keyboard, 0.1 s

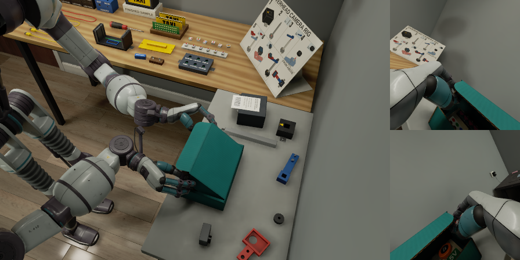R -19 898 512, 93 36 0, 11 -29 -95, 0, tips 25 49 152, 29 73 156, 6 64 153. L 56 898 722, 72 37 -59, -69 29 -66, 6, tips 26 -47 153, 29 -80 157, 6 -67 153. Base. Camera 1008, 0 78 63, 100 0 0

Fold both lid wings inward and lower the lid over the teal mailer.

R> f1 L> z19 thumb -1 4 0 index 0 -4 0 middle 0 -3 0
